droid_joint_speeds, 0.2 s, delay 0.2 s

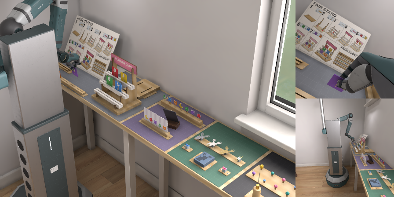R joints 80 61 138 -68 19, 155 -384 946, 23 -20 -95, -8 -98 19, 0, tips 15 36 124, 16 52 126, 6 44 72. Torso joints 850. Base. Camera -1891 888 2245, 63 -56 -54, -67 -74 -1

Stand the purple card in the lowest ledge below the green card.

[0.01, 0.00, 0.00, 0.00, 0.00, 1.00, 0.000, 0.000, 0.000, 0.000, 0.000, 0.000, 0.000, 0.000, 0.000, 0.000, -0.121, 0.000, 0.00]
